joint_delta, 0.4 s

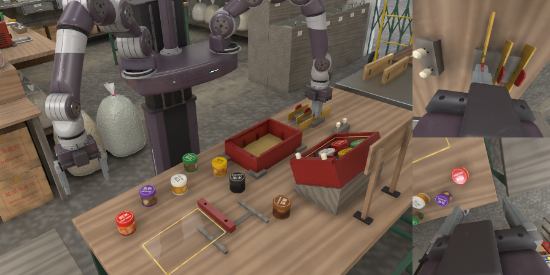R joints 43 44 14 83 0 39 -43, 398 -503 170, 0 0 -100, 0 -100 0, 94. L joints 41 48 27 91 2 14 -124, 349 434 44, 0 -1 -100, -99 -14 0, 4. Torso joints 839. Base. Camera 1206 -576 731, -74 42 -52, 52 85 -7

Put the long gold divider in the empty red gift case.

R501499500501500499499500 L501486500510500504500496 B500500500
